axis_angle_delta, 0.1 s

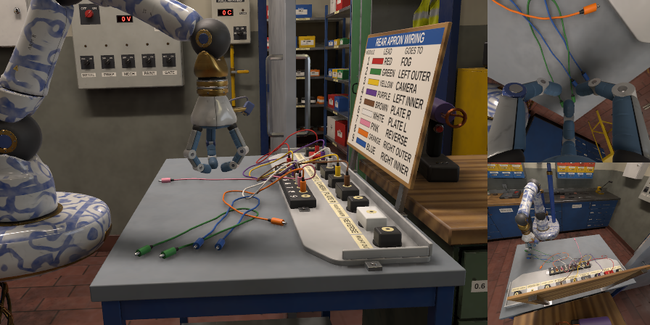R 484 -89 986, -1 1 -100, 16 -99 -1, 24, tips 0 -20 133, 17 10 133, -17 10 133. Base. Camera 512 -970 1203, 3 97 -22, 100 -4 -3

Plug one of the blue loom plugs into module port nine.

position: -1.9 -3.2 -2.8; rotation: -0.06 0.81 0.58 0.1; gripper: 2.4; thumb: 0.0 0.0 0.0; index: 0.0 0.0 0.0; middle: 0.0 0.0 0.0
base: 0.0 0.0 0.0
